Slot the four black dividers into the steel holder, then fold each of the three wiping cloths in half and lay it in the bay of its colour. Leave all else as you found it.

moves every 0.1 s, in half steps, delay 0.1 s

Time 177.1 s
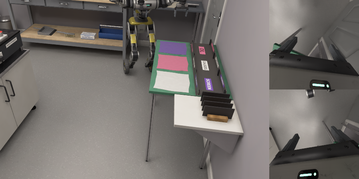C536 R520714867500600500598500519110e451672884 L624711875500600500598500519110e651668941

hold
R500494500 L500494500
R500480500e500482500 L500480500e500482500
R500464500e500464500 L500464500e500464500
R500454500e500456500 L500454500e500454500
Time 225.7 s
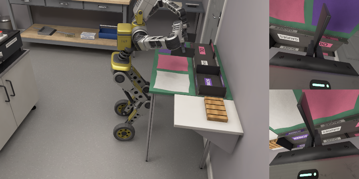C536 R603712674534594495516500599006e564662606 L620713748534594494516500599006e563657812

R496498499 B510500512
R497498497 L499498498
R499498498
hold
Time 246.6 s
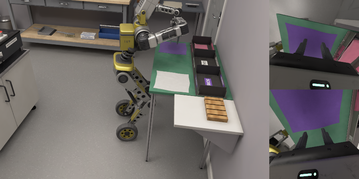C536 R594732750499600500599501483048e592668678 L602732799500600500599500483050e541678838

R500532500 L500532500
R500514500
hold
hold
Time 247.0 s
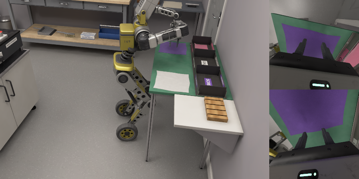C536 R593738750500600500599500483051e593671679 L602737799500600500599500483051e541680838

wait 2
R500516500 L500518500e500498500
R500536500 L499536502
R500548500500498500500 L500546500
R500550500 L498550499
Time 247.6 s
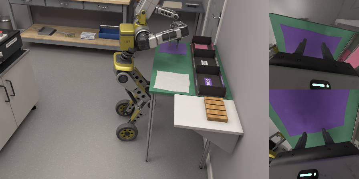C536 R594741750500600500599500483051e593673679 L602741799500600500599500483051e541680838

R500546500 L498548499500498500500
R500540500 L498540501
R500522500 L499522502
L500506500
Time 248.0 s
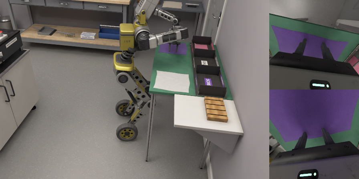C536 R594751750500600500599500484051e594678680 L602751799500600500599500484051e542683838

R500502500500500500497 L500502500501500498497
R500502500500500500496 L500502500500500500509
L500500500500500500500
hold
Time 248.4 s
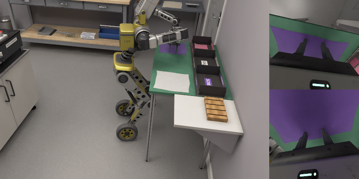C536 R594752750500600500599500484047e594679680 L602752799500600500599500484049e542683838

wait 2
L500502500
R500502500500500500503 L500506500
R500504500 L500508500
hold
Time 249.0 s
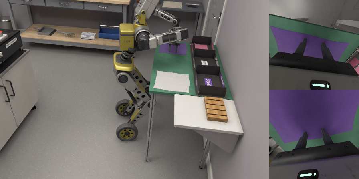C536 R594752750500600500599500484050e594679680 L602752799501600500599499484049e542683838

hold
hold
R499504502500500500490 L502508501500500500490
R499504502500500500490 L501508502500500500490
R502504501500500500490 L499508502498500499490
